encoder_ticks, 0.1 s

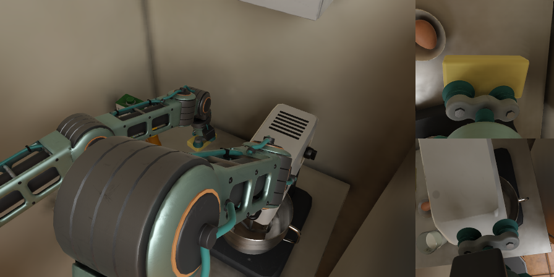R joints 160 -11 -1 116 -13 -7 11, 583 -174 373, 57 9 -82, 4 -100 -8, 40. L joints 98 -11 11 29 16 -55 -116, 775 100 170, 21 -5 -98, 90 -38 21, 0. Torso joints 831. Camera 128 -287 967, 60 35 -72, 52 -86 1
3863,1922,2034,3368,1905,1967,2175,40,3163,1921,2175,2378,2236,1421,730,0,831

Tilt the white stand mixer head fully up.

3847,1902,2149,3459,2056,2158,2227,40,3170,1926,2183,2393,2236,1435,728,0,831
